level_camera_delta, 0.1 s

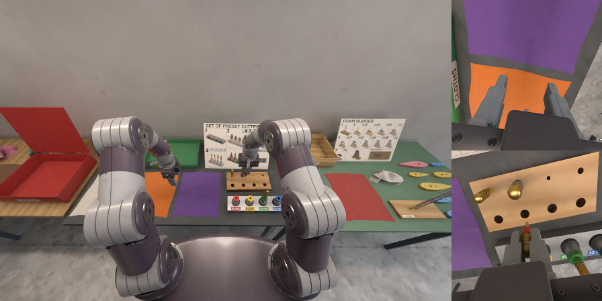R 111 671 455, 0 100 1, 100 0 -1, 13. L -258 669 409, 1 100 0, -1 0 -100, 52. Base. Head 0 48. Camera 838, 0 74 67, 100 0 0

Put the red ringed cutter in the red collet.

R478493477499500500487 L500500500500500500500
